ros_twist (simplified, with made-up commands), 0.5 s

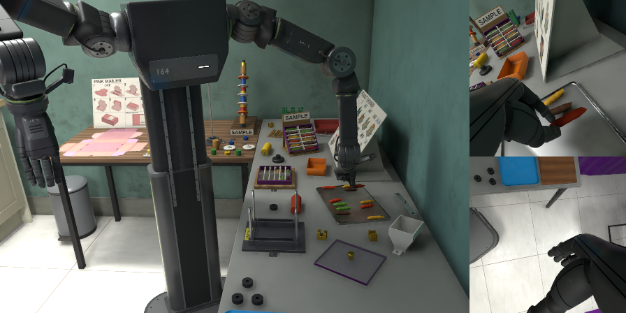R 421 -359 445, -70 -12 -71, 70 12 -71, 81, tips 13 -10 103, 18 89 104, 3 90 105, -11 90 102, -24 88 86. L 143 572 52, 7 25 -97, 97 -25 1, 0, tips 12 -30 105, 13 -49 105, 6 -37 59, -8 -34 53, -18 -33 48. Base. Camera 1219 -265 716, -87 32 -37, 36 93 -6

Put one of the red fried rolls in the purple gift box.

right_twist: {linear: {x: 0.000, y: 0.000, z: 0.000}, angular: {x: 0.00, y: 0.00, z: 0.00}}
right_gripper: {position: 0.081}
right_thumb: {thumb_x: 0.000, thumb_y: 0.000, thumb_z: 0.000}
right_index: {index_x: 0.000, index_y: 0.000, index_z: 0.000}
right_middle: {middle_x: 0.000, middle_y: 0.000, middle_z: 0.000}
right_ring: {ring_x: 0.000, ring_y: 0.000, ring_z: 0.000}
right_little: {little_x: 0.000, little_y: 0.000, little_z: 0.000}
left_twist: {linear: {x: -0.097, y: -0.085, z: 0.064}, angular: {x: -0.23, y: -0.09, z: 0.57}}
left_gripper: {position: 0.000}
left_thumb: {thumb_x: 0.000, thumb_y: 0.000, thumb_z: 0.000}
left_index: {index_x: 0.000, index_y: 0.000, index_z: 0.000}
left_middle: {middle_x: 0.000, middle_y: 0.000, middle_z: 0.000}
left_ring: {ring_x: 0.000, ring_y: 0.000, ring_z: 0.000}
left_little: {little_x: 0.000, little_y: 0.000, little_z: 0.000}
cmd_vel: {linear: {x: 0.000, y: 0.000}, angular: {z: 0.000}}
